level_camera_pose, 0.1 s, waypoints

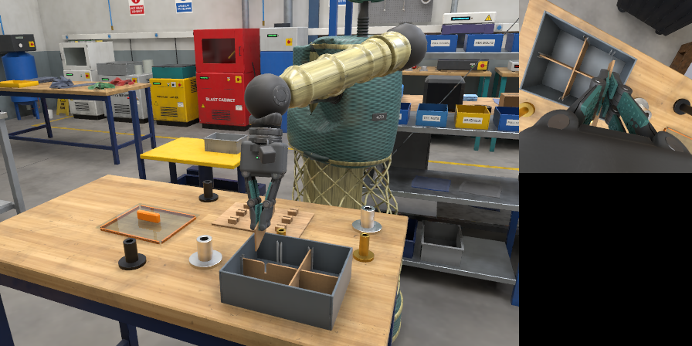R -5 338 699, -8 96 -28, -97 0 24, 2. Base. Camera 1362, -1 33 94, 100 2 0
R499585425492596472403500524002 B500500500

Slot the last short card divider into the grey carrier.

R497590416488596473408500539000 B500500501
